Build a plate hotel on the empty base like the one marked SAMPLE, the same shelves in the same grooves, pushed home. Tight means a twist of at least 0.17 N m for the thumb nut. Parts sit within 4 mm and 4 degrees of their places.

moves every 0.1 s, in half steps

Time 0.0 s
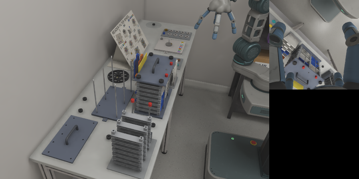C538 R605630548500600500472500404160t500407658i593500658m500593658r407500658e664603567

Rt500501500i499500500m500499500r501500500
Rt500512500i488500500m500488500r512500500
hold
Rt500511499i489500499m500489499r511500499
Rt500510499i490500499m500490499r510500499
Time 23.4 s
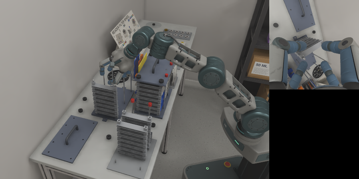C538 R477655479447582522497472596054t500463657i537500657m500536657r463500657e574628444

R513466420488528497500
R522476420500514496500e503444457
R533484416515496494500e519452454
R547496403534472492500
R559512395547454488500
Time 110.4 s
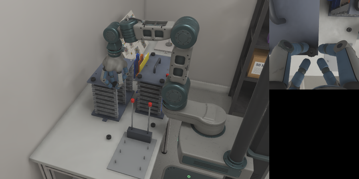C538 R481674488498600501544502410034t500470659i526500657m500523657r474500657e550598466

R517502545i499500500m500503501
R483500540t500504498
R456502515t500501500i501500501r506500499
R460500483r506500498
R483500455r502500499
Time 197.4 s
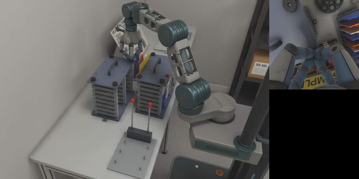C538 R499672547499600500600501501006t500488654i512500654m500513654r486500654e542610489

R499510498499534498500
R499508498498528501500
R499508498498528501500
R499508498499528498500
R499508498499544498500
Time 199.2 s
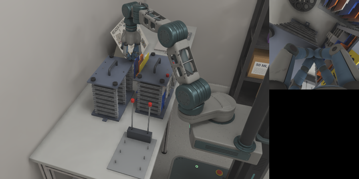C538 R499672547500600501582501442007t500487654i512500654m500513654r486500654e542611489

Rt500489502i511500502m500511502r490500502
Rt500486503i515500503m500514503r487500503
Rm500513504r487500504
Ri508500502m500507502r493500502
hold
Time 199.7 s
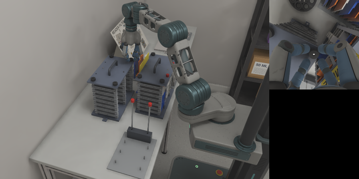C538 R499672547500600501581501442034t500473657i526500657m500526657r473500657e542611489

hold
R498502501500476500500
R499506498500430500500
R499508498500398500500
R499504498500388500500
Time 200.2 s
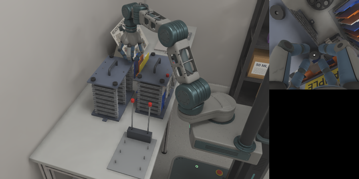C538 R499673547500600500600501492035t500473657i527500658m500527658r473500657e542610489

R500502500499388498500
R501500502499388498500e497506499
R500500500500386500500
R500500500500386500500
R500500500500388500500
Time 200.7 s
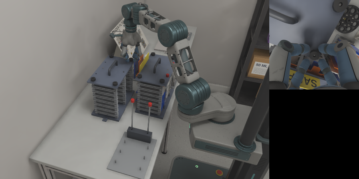C538 R499673547500600500557500582035t500473657i527500658m500527658r473500657e542610489

R500500500500388500500
R502500499500386500500e500504500
R500500500500386500500
R500500500500388500500
R501500502500388500500
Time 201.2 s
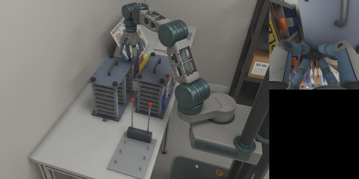C538 R499673547500600500467500594035t500473657i527500658m500527658r473500657e542610489

R500500500500388500500
R499500498500388500500
R500500500500386500500
R501500502500386500500
R500500500502388499500
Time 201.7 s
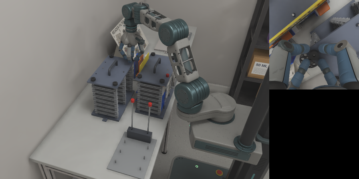C538 R499673547499600500400499508035t500473657i527500658m500527658r473500657e543609490

R499500498502388499500
R499500498500386500500
R501500502500388500500e499504498
R501500502500412500500
R499500498502456499500
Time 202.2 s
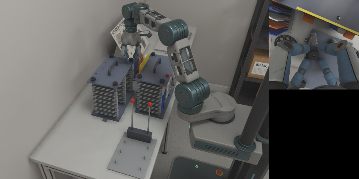C538 R499673547500600500433500426035t500473657i527500658m500527658r473500657e543609490

hold
R500500500500500500500
R500498500
hold
hold
Rt500504500i495500500m500495500r505500500
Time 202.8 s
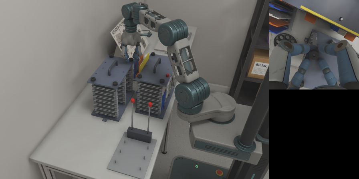C538 R499673547500600500434500425035t500473657i527500658m500527658r473500657e542609490

hold
Rt500504500i495500500m500495500r505500500
Rt500504500i495500500m500495500r505500500
Rt500504500i495500500m500495500r505500500
Rt500504500i495500500m500495500r505500500
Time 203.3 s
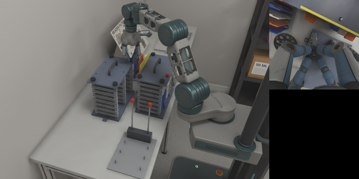C538 R499673547500600500434500425022t500479657i521500658m500520658r479500658e542609490

Rt500502500i499500500m500497500r501500500
Rt500504498i493500496m500493496r507500496
Rt500508496i486500493m500486493r514500493
Rt500511494i481500490m500481490r519500490
R500500500500518500500r517500491
R500500500500552500500
R500500500500576500500
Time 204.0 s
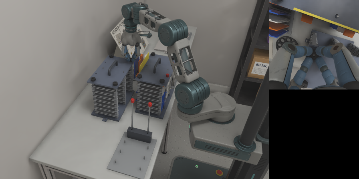C538 R499673547500600500422500437017t500482656i518500657m500518657r482500657e542609490

R500500500500584500500
R500502500500586500500
R501506502500588500500t500503499i491500496m500491495r509500496
R501510502497586499500t500502500r507500497
R501510502497586499500t500502499i493500496m500494496r508500496
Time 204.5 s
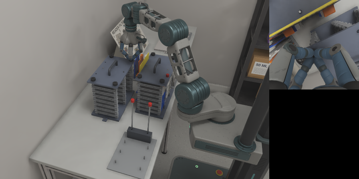C538 R498672547499600501401499510006t500486654i512500654m500511654r487500654e542609489

R502510499497586499500t500503499i493500496m500493496r508500496
R502510499500586500500t500503498i491500495m500491495r509500495
R502510499500586500500t500504498i490500494m500490494r511500494
R502510499497586499500t500505498i489500494m500489494r512500494
R500510500497586499500e495510504
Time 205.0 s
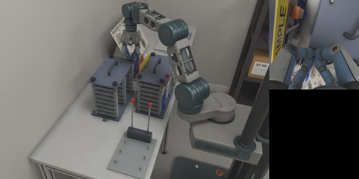C538 R499672547500600501437499578006t500487654i512500654m500512654r487500654e542609489

R500508500497586499500e498510501
R501510497500586500500e497506499
R501510497500586500500
R499510498498574501500
R499510498497552499500
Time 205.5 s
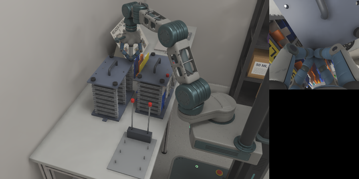C538 R499672547500600501502499600006t500487654i512500654m500512654r487500654e542610489

R499510498497534499500
R499510498500528500500
R499510498500528500500
R499510498499530498500
R499510498497530499500
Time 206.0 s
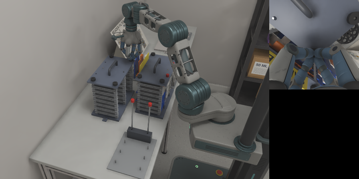C538 R499672547500600501535500594007t500487654i513500655m500512654r487500655e542610489

R499510498498528501500
R499510498500528500500
R499510498499530498500
R499510498499530498500
R499510498498530501500
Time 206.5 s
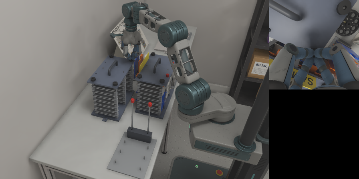C538 R499672547500600500558500581007t500486655i513500655m500512654r487500655e542610489

R499510498498542501500
R497510499499562498500
R497510499499578498500
R497510499500584500500
R499510498500586500500
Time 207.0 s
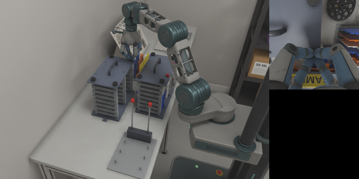C538 R499672547500600500593500536007t500486655i513500655m500512654r487500655e542611489

R497510499498586501500
R497510499498574501500
R497510499499552498500
R497510499499536498500
R497510499500530500500
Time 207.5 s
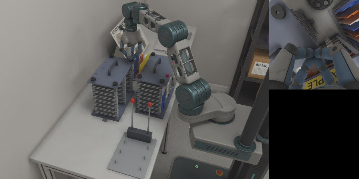C538 R499672547500600500598500482006t500487654i512500654m500512654r488500654e542611489

R497510499500528500500
R497510499500528500500
R498510501497522499500
R498510501497512499500
hold
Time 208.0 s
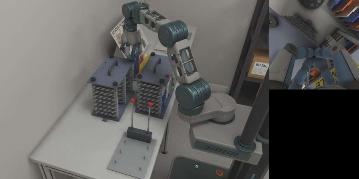C538 R499672547500600500592500461007t500486655i513500654m500512654r487500655e542611490

R497510499500502500500
hold
hold
R498500501
hold
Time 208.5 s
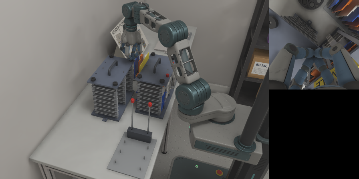C538 R499672547500600500592500460007t500486655i513500655m500512654r487500655e542611490

hold
hold
R500500500
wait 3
Rt500504497r511500494
Rt500499499i495500497m500496497r504500497
Rt500492502i507500501m500507501r493500501
Rt500487504i514500503m500515503r486500503
